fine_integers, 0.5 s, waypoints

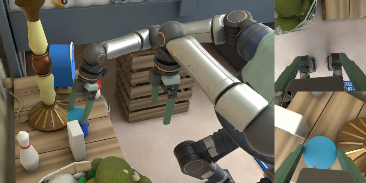R 620 -229 101, 34 16 -93, 42 -91 0, 70. L 410 -25 265, 0 0 -100, 0 -100 0, 80. Camera 684 476 805, -28 -71 -65, -95 32 6
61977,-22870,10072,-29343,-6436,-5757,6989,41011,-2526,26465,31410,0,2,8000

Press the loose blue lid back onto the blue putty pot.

61948,-22828,9631,-29344,-6443,-5754,6399,41014,-2529,26466,31409,3,5,8000
